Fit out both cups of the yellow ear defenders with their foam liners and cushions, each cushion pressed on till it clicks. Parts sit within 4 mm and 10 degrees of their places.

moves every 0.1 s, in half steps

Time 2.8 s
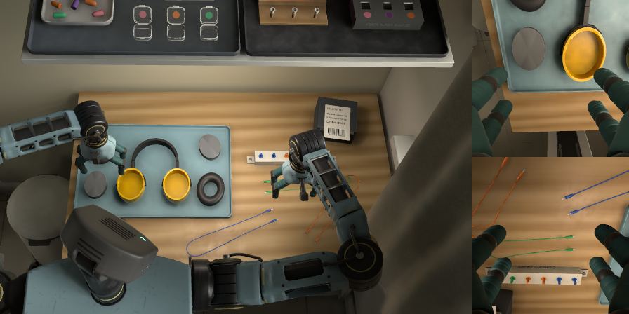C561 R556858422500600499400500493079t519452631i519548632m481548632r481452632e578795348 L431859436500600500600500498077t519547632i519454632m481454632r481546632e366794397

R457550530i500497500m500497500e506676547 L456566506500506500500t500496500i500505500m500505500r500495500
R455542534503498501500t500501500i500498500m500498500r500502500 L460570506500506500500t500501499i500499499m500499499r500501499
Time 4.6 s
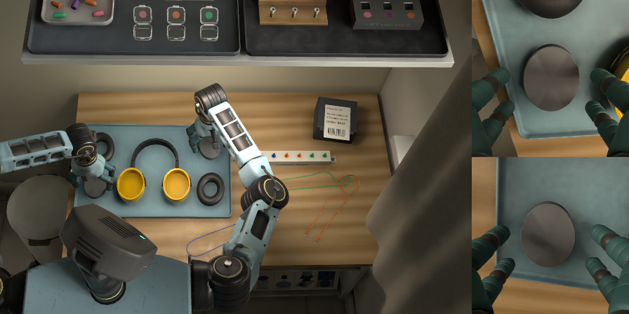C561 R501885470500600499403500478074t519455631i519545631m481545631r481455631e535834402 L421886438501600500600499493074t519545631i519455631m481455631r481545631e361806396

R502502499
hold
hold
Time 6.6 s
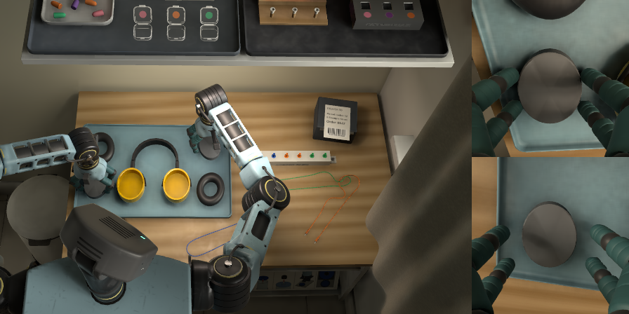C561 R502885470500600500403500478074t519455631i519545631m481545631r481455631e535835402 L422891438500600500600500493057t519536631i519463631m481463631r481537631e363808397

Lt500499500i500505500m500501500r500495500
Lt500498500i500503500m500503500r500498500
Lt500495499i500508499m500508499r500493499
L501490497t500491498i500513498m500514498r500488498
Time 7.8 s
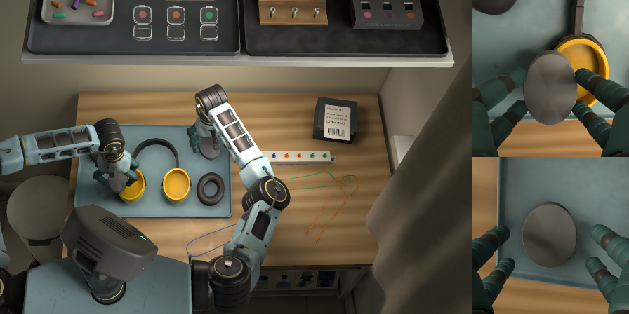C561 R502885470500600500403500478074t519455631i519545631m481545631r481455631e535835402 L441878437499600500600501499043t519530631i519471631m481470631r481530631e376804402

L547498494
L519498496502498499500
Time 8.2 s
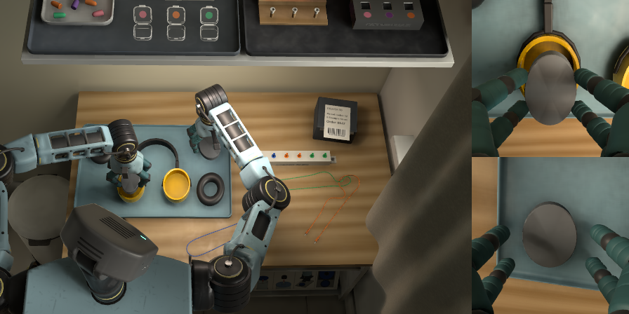C561 R502885470500600500403500478074t519455631i519545631m481545631r481455631e535835402 L447878436500600500600500501041t519529630i519472630m481471631r481529631e381804403

hold
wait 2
L496500498
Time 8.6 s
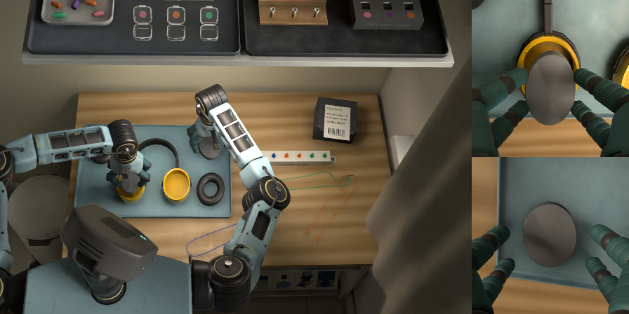C561 R502885470500600500403500478074t519455631i519545631m481545631r481455631e535835402 L447878436500600500600500501040t519528630i519472630m481471631r481528631e381804403

hold
hold
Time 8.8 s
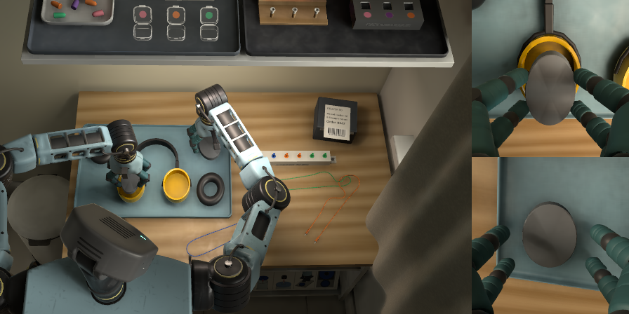C561 R502885470500600500403500478074t519455631i519545631m481545631r481455631e535835402 L447878436500600500600500501040t519528630i519472630m481471631r481528631e380804403

hold
R499512498500498500500t500502500i500498500m500498500r500502500 L497508499
R500524500t500505500i500495500m500495500r500505500 L496516501
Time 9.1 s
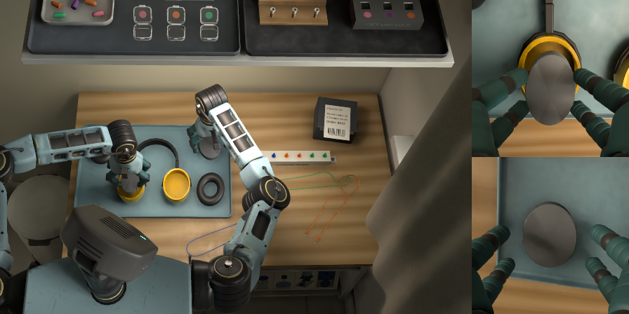C561 R502885470500600500403500477073t519455631i519544631m481544631r481455631e535835402 L447878436500600500600500501040t519528630i519472630m481471631r481528631e380804403

R500532500 L497522502
R502528499t500505500i500495500m500495500r500505500 L498520501
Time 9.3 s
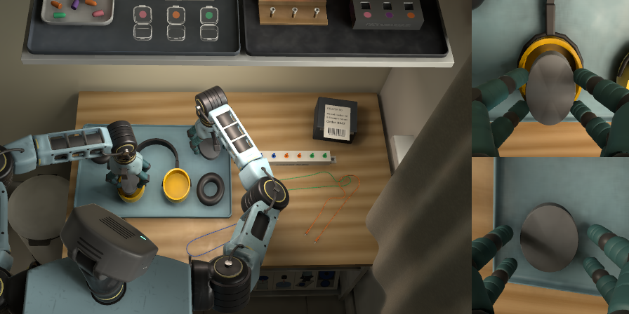C561 R502888471500600500403500477067t519459631i519541631m481541631r481458631e535836401 L447880437500600500600500501040t519528630i519473630m481471631r481528631e380805403

R501518497500500500500t500505500i500495500m500495500r500505500 L499518498
Rt500505500i500495500m500495500r500505500 L501516497
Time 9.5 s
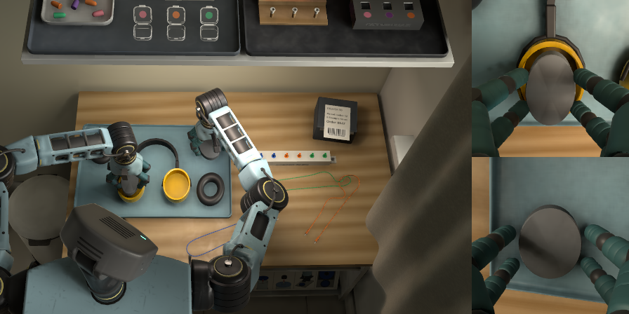C561 R502891471500600500403500477061t519461631i519539631m481539631r481460631e535836401 L447882437500600500600500501039t519528630i519473630m481471631r481528631e381806403

Rt500505500i500495500m500495500r500505500
Rt500505500i500495500m500495500r500505500
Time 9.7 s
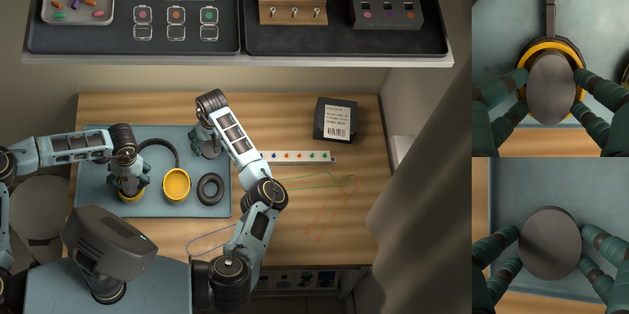C561 R502891471500600500403500477056t519464631i519536631m481536631r481463631e534836401 L447883437500600500600500501039t519528630i519473630m481471631r481528631e381807403

Rt500501500i500495500m500495500r500505500
Ri500499500m500499500r500501500 L498500497
Rt500504499i500494499m500494499r500505499
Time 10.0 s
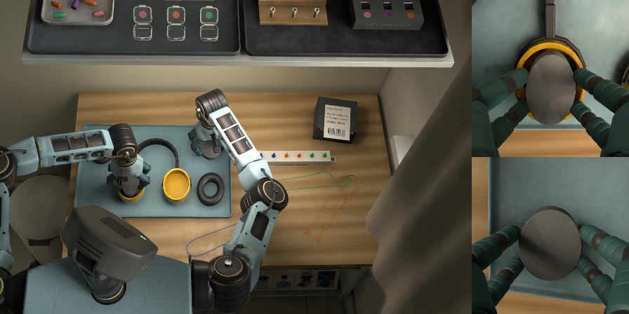C561 R502891471500600500403500477054t519465631i519535631m481535631r481465631e534836401 L447883437500600500600500501039t519528630i519473630m481471631r481528631e381807403

Rt500508499i500490499m500490499r500511499
R499486498t500510499i500486498m500486498r500514498 L499500498t500499500i500502500m500504499r500496499
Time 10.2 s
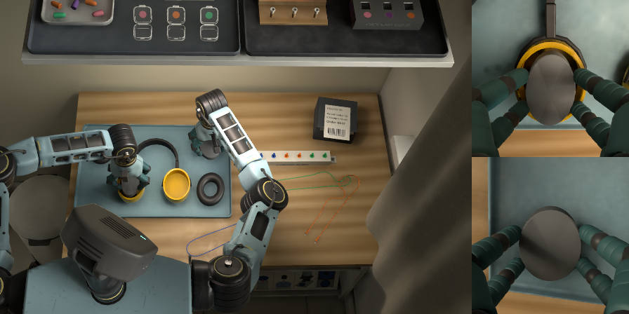C561 R502891471500600500403500477051t519467631i519533631m481534631r481466631e535836401 L447883437500600500600500501039t519528630i519473630m481471631r481528631e381807403

R499464498t500509499 Lt500501500i500499500m500499500r500501500
R492440488500502500500 Lt500502500i500498500m500498500r500502500
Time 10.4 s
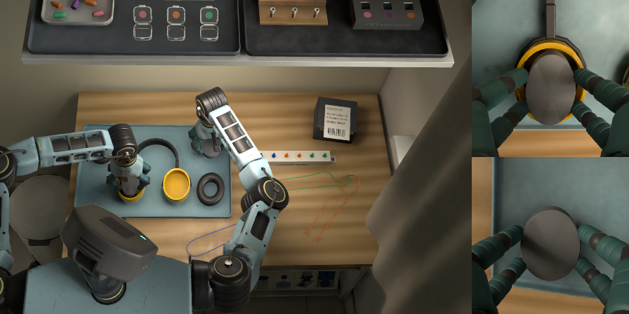C561 R502888471500600500403500477047t519468631i519532631m481532631r481468631e535836401 L447883437500600500600500501041t519529630i519472630m481470631r481529631e381807403

R481424472500506500500 Lt500504500i500496500m500496500r500504500
R465432446500510500500 L493490505t500510500i500489500m500490500r500512500
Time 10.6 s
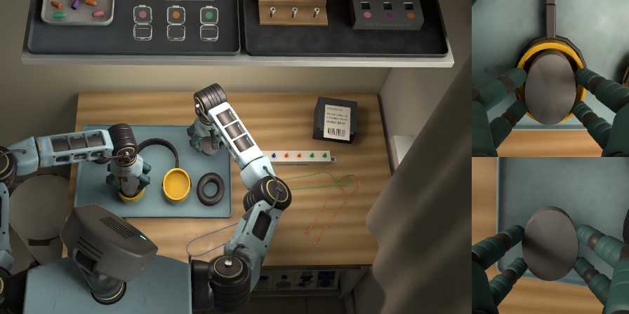C561 R500881468500600500402500479045t519469631i519531631m481531631r481469631e536834401 L447883437500600500600500501046t519531630i519469630m481468631r481531631e381807403

R449454423500514500500 L483478517500498500500t500521500i500477500m500477500r500526499e500486500
R437480405498516501500 L465472541500494500500t500520501i500479501r500524500
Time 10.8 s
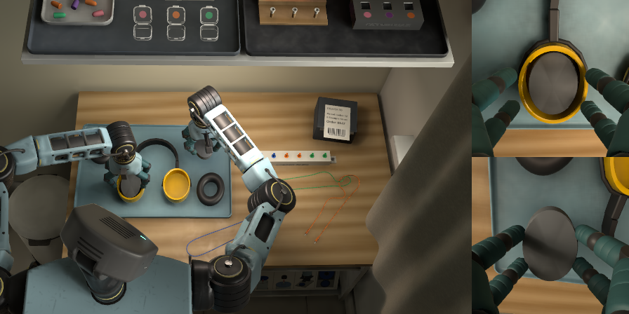C561 R496878462500600501402500483044t519470631i519530631m481530631r481470631e539835400 L445881438500600500600500501072t519544631i519457631m481456631r481545631e381806403

R431494397498516501500e516522481 L445480565500490500500m500486500r500514500
R429498394498516501500e514514485 L429490583500488500500
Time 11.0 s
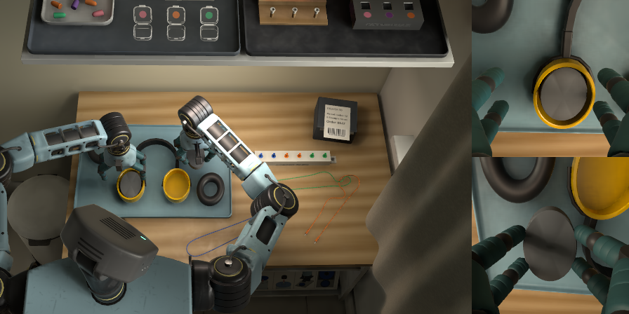C561 R490877454500600501401500487042t519470631i519529631m481529631r481470631e541837398 L441880444500600500600500504088t519553631i519448631m481448631r481554631e380805403

R430500395497516499500e508512490 L420498595500488500500
R437502405496516501500 L419500597501488502500
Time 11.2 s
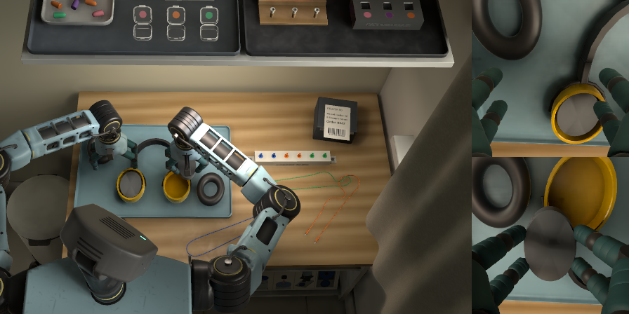C561 R485877445501600501400501492042t519471631i519528631m481529631r481471631e542838397 L434880452500600499600500508090t519553631i519447632m481447631r481554631e379806403

R448502422496512501500 L419502597501488502500
R464500447497508502500i500493498 L430510582503490501500
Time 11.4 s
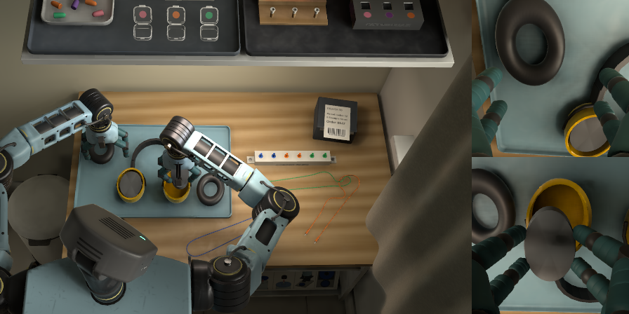C561 R480877439501600501400501496041t519471631i519528631m481528631r481471631e542839396 L427880461500600499599500511090t519553631i519447632m481447631r481554631e380808403

R480500470 L452524557503492501500
L473528531
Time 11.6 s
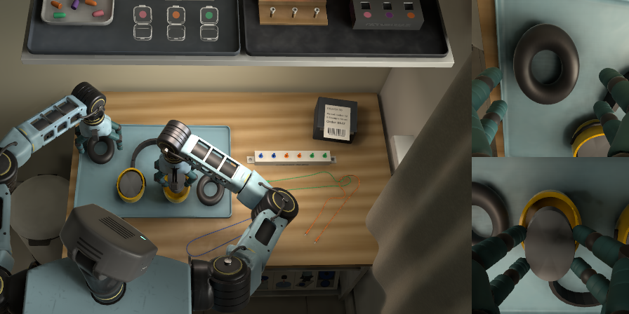C561 R479878437500600500400500497040t519471631i519528630m481528631r481471631e541840396 L424881465500600499599500513090t519553631i519447632m481447631r481554631e381810403

Ri500494499 L489520512
hold
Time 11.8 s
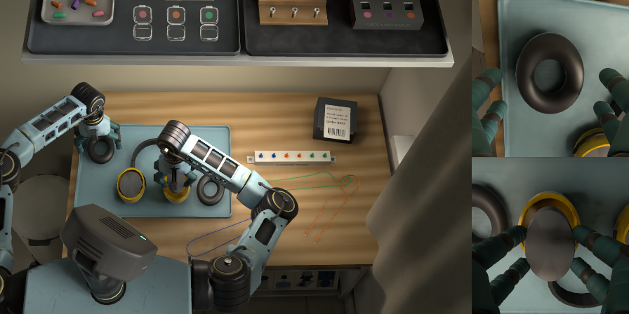C561 R479878437500600500400500497040t519471631i519527630m481528631r481472631e541840396 L422884467500600499599500514090t519553631i519447632m481447631r481554631e383812403

hold
hold
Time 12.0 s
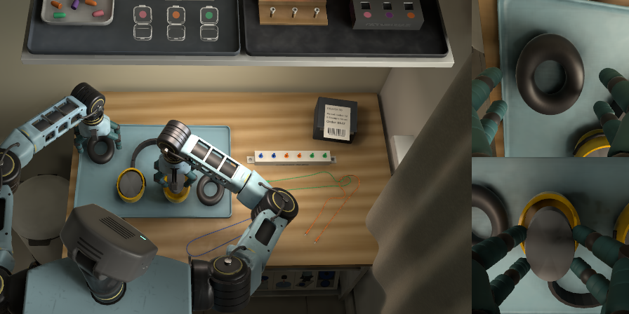C561 R479878436500600500400500497040t519471630i519527630m481528631r481472631e541840396 L422884467500600500599500514090t519553631i519447632m481447631r481554631e383812403

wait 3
L501498497
hold
hold
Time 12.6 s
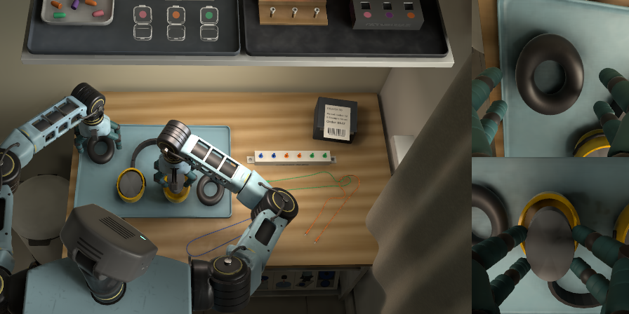C561 R479878437500600500400500497039t519472630i519527630m481527631r481472630e541840396 L423884467500600500599500514090t519553631i519447632m481447631r481554631e383812403

R501508497 L501514497500496500500t500496500i500504500m500505500r500495500
R501518497502500499500 L499528496500494500500
